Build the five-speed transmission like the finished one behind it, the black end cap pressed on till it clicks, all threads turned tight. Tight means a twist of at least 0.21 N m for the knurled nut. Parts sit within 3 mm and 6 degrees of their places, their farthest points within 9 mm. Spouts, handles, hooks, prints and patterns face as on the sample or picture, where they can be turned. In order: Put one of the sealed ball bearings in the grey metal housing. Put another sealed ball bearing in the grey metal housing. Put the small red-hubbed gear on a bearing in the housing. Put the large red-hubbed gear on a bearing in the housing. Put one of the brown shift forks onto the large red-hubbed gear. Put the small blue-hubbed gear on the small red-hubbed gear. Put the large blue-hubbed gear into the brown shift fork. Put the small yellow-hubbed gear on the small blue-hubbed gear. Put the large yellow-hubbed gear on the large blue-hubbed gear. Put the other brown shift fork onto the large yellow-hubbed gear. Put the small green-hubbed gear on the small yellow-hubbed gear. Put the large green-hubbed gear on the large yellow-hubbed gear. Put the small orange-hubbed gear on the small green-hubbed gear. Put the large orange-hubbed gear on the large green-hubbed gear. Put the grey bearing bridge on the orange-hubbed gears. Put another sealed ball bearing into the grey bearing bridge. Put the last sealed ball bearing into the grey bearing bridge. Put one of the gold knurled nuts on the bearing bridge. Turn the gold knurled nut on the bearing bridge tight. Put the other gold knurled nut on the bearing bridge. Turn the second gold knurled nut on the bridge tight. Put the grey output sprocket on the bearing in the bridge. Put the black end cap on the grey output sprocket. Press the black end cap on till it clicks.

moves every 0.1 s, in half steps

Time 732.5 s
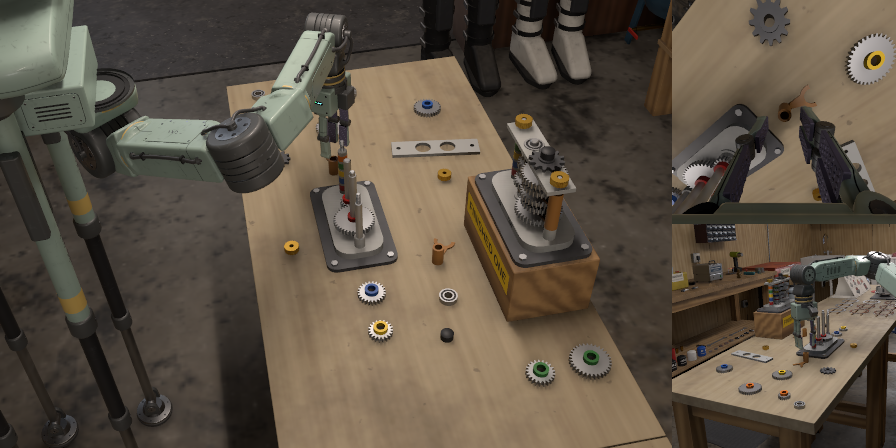C542 R490740577500600500550500587040e460680492

hold
hold
hold
R500508500
R500520502
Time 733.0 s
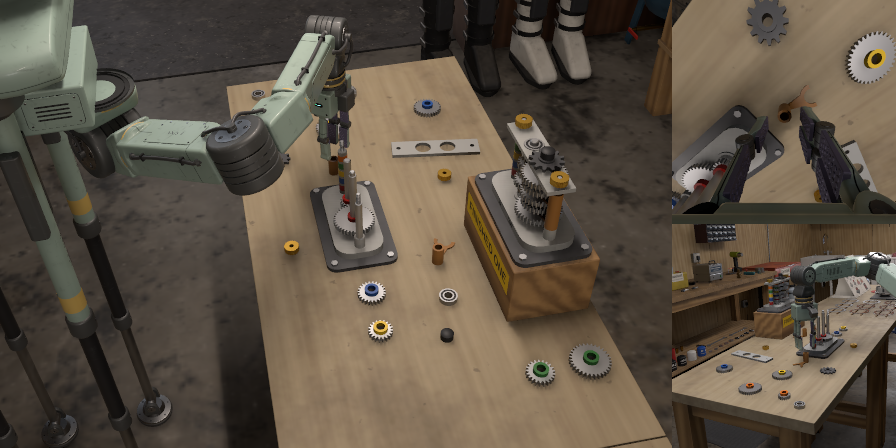C542 R490741577500600501550500586040e460680491

R500534502
R500542500498500498500
R500538500e504510501
R500526500500500500500e502504500
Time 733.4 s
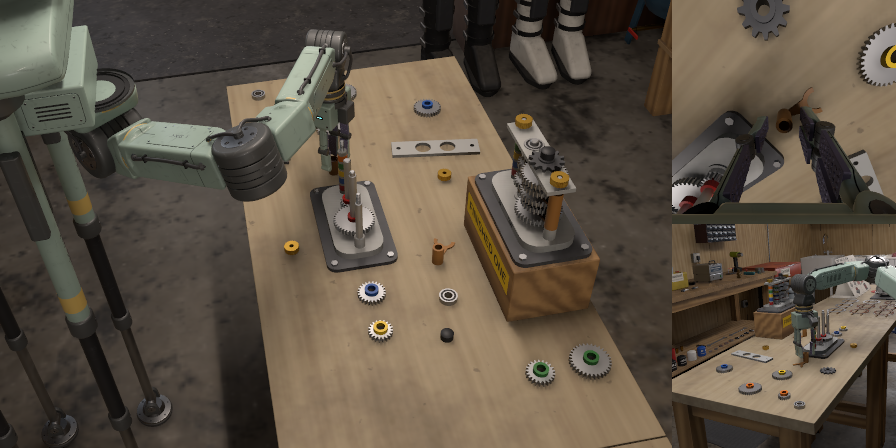C542 R490749577500600500550500586040e461683491

R500512500
R500504500
hold
R500500500500500500469
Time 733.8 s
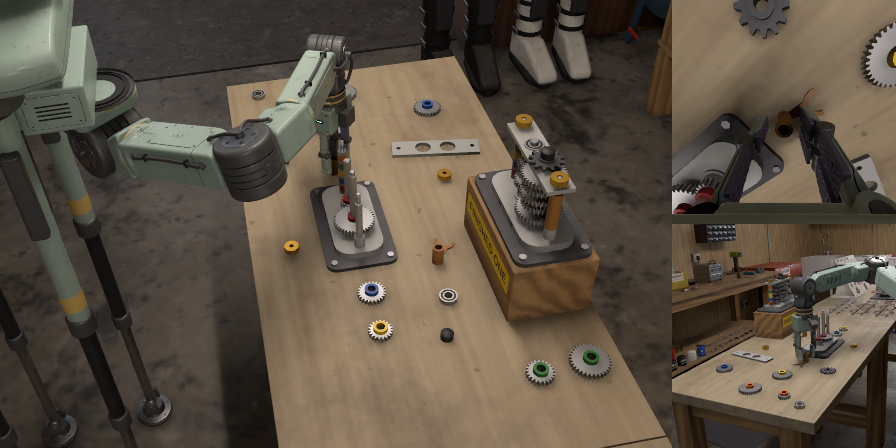C542 R490750577500600500550500586040e461684491

hold
hold
hold
hold
